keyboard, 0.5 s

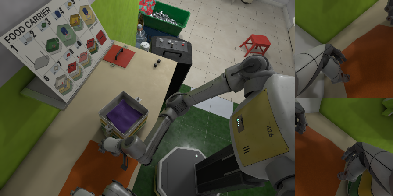R -71 921 247, -3 100 1, -94 -3 35, 48, tips 13 19 134, 25 83 136, 6 83 135, -11 84 131. L -156 950 50, -1 100 1, 93 1 -36, 49, tips 13 -18 134, 25 -83 135, 7 -83 135, -11 -84 132. Base. Camera 1817, 11 83 54, 99 -14 0

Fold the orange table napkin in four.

R> a8 f27 s2 l1
